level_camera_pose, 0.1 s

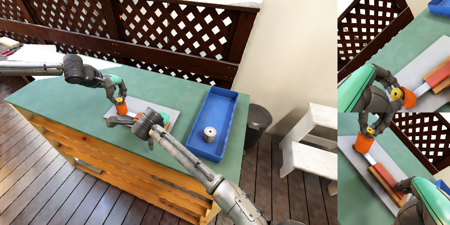R -58 494 353, 0 100 3, 8 -3 100, 96, tips 15 -12 123, 21 106 124, 4 106 125, -13 107 122, -28 104 102. L -205 444 481, 0 100 1, -46 0 -89, 18, tips 18 -30 124, 24 -64 125, 4 -61 125, -10 -43 56, -22 -42 51. Base. Camera 541, -1 74 68, 100 1 0
R485624338500600503508497600096t500500500i500500500m500500500r500500500l500500500 L449611370500600501454500411018t500500500i500500500m500500500r500500500l500500500 B500500500

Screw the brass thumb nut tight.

R485625338499600500508500600096m501498501 L449611370499600500454500411018t500501500i500499500m500499500
